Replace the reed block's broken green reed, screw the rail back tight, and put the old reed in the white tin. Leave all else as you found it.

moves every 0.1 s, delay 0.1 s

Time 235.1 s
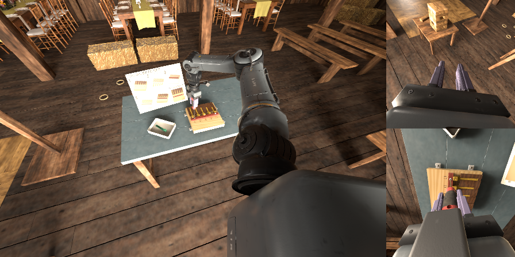C553 R500662416500600499459501591031e549569368 L410643064429561535544500590030e522567077 E419553

R500506502501557500500
R500506502501557500500
R501506502501557500500
R501506502501557500500
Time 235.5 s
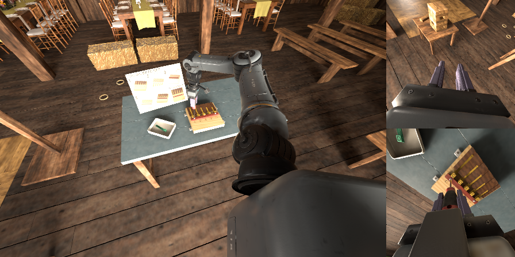C553 R500662417500600499543501590031e548570368 L410643064429561535544500590030e522567077 E419553

R502506501501557500500
R502506501501557500500
R502506500501557500500
R502504499501553499500
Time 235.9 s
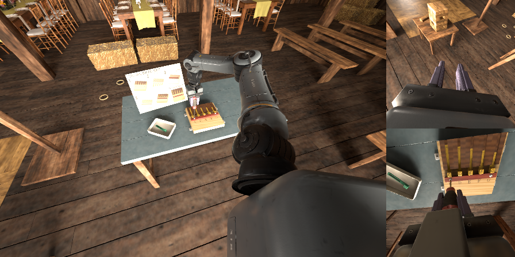C553 R500662418500600499597500526032e548570368 L410643064429561535544500590030e522567077 E419553

R501495499501533500500
R501486500501508500500
R499482501500479500500
R497486501499456500500
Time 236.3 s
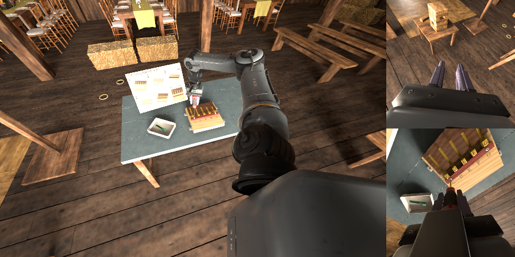C553 R501660418500600501597500478031e550568368 L410643063429562535544500590030e522567078 E419553

R497494499499446500500
R498499498500444500500
R498500498500444500500e501503501
R498499498500445500500
